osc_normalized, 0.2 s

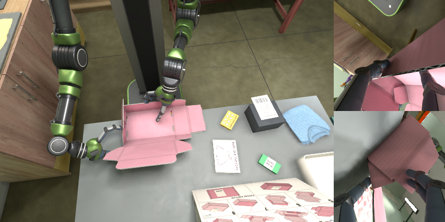R 554 -129 68, -36 92 -17, -71 -16 69, 75, tips 0 -47 146, 12 44 147, -12 46 146. L 406 4 49, -7 -65 -76, 83 38 -40, 75, tips 0 76 145, 12 -7 148, -12 -26 147. Base. Camera 843 67 819, -46 1 -89, 12 99 -5

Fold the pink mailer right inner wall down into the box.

[-0.097, 0.037, 0.028, -0.051, 0.059, -0.156, 0.21, 0.000, 0.037, -0.006, 0.000, -0.029, -0.003, 0.000, -0.027, -0.001, 0.002, 0.001, -0.001, 0.000, 0.000, 0.000, -0.23, 0.000, 0.000, 0.000, 0.000, 0.000, 0.000, 0.000, 0.000, 0.000, 0.000, 0.000, 0.000]
